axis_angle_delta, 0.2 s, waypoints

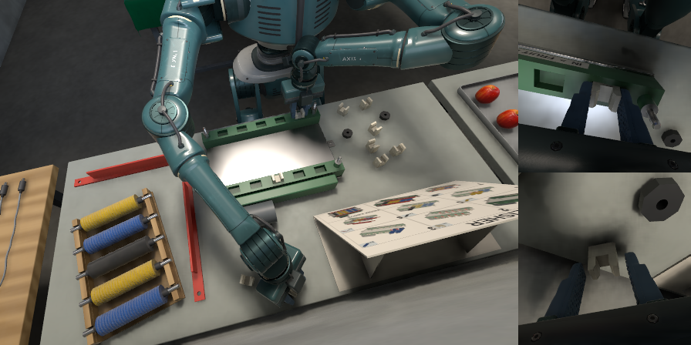R 675 -152 853, 33 25 -91, -69 72 -5, 46. L 200 6 885, -1 -1 -100, 1 100 -1, 29. Base. Camera 690 -198 1491, -46 5 -89, 23 97 -7

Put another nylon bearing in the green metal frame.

right position: -0.1 0.0 0.0; rotation: -0.10 0.03 0.99 0.9; gripper: 1.8
left position: 0.0 0.0 -0.2; rotation: -0.05 0.94 0.35 0.1; gripper: 1.8
base: 0.0 0.0 0.0
